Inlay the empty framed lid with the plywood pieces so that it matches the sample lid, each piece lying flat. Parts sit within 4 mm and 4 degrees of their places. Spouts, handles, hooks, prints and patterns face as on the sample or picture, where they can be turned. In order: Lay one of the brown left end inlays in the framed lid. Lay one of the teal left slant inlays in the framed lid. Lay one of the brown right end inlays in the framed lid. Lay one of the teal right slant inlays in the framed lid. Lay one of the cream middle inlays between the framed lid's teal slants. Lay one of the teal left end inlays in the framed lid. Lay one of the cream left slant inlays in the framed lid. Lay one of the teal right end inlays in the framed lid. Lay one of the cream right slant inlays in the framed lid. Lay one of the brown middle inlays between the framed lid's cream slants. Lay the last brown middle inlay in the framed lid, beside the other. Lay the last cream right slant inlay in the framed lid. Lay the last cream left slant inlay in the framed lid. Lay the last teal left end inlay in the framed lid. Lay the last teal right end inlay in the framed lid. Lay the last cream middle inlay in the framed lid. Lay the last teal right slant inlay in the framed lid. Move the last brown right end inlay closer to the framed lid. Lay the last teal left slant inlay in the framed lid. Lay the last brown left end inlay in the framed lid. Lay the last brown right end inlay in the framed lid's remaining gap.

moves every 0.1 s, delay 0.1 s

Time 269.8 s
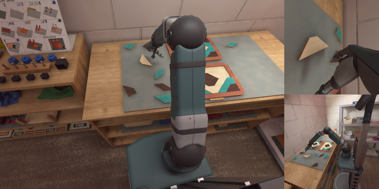C557 R518654436544585528428515568071t515488623i515605623m506544574e526555331 E487557

R460501533505489497500
R460502533505490497500
R460504532505490497500
R460504533505491497500
R461505533505491497500
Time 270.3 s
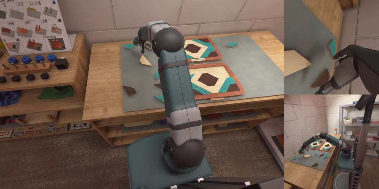C557 R499655453543580542418515556071t515488623i515605623m506544574e519567339 E487557

R461506533505491497500
R461508533506491497500
R467512528505493498500
R476516520504495498500
R486514512
